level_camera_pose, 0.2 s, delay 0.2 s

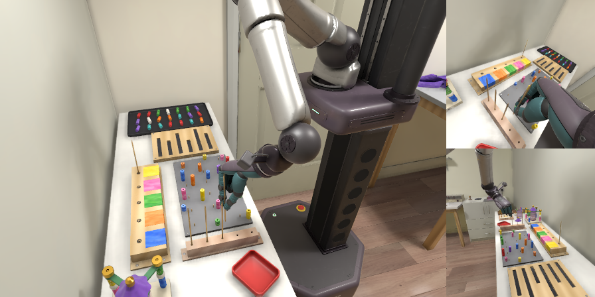R -1 494 466, -26 94 -22, -64 0 77, 0, tips 15 38 125, 17 52 126, 6 44 69, -10 41 61, -21 40 55. Base. Camera 611, -1 59 81, 100 1 0
R500623367474594478436500577000t500500500i500500500m500500500r500500500l500500500 B500500500

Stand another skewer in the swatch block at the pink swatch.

R478623383t501507498i501494498l501499500
